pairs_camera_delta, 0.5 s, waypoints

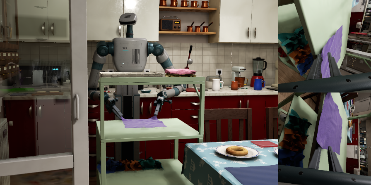R -142 186 2410, 57 58 -58, 11 -76 -65, 22. L 128 181 2467, -27 60 -75, 12 -76 -64, 22. Base. Camera 1301, 1 -99 -12

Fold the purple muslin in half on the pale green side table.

R: position x=-27 y=-7 z=+29 grip=+1 | L: position x=+12 y=-8 z=+38 rotation rx=+0.0 ry=+0.0 rz=+0.0 | base forward=+0 left=+0 turn_left=+0.0
